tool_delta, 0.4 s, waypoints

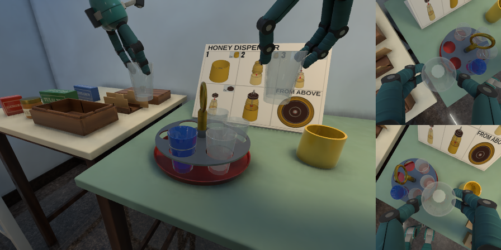R 167 9 309, -5 92 40, 99 0 13, 53, tips 0 -36 145, 12 35 147, -12 34 146. L -115 37 426, 35 91 21, 53 0 -85, 53, tips 0 37 146, 12 -33 147, -12 -33 147. Base. Head -2 24. Camera 245, 0 41 91, 100 0 0

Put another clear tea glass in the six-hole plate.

R500500500500500500486t500509498i500493499m500493499 L573552599479500548485t500490499i500508499m500508499 B500500500
